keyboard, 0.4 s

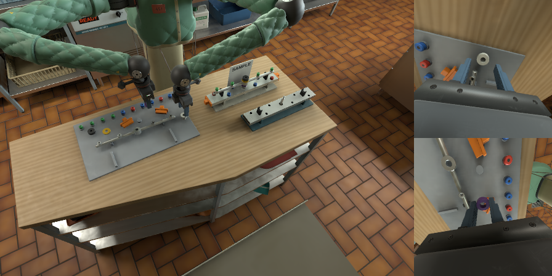R -236 826 726, 0 100 0, -48 0 88, 27. L -73 862 725, 0 100 0, 48 0 -88, 52. Base. Camera 938, 4 84 55, 100 -5 0

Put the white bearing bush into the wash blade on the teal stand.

R> a1 x26 L> f5 B 0 0 -0.1
